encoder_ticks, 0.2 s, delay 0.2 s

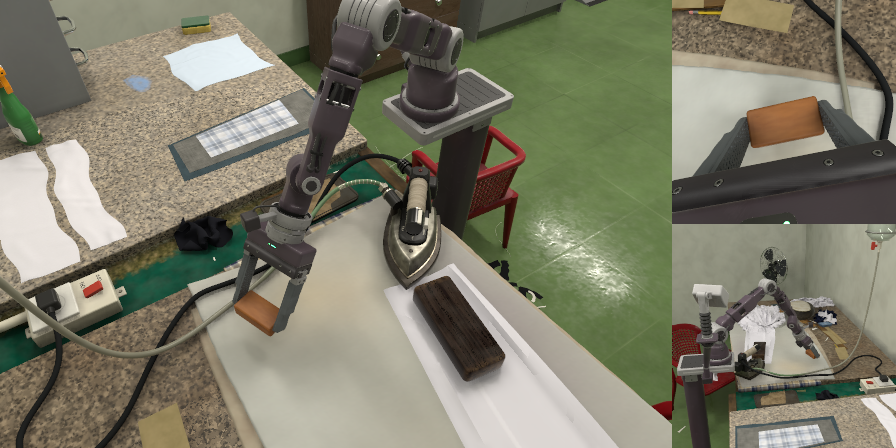R joints -28 54 -3 92 50 -1 135, 631 203 76, 52 20 -83, 36 -93 0, 84. Camera 770 707 819, -35 -59 -73, -85 53 -2
1732,2667,2011,3099,2616,2038,3590,84

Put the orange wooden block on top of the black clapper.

1779,2613,2140,3200,2559,1972,3537,74
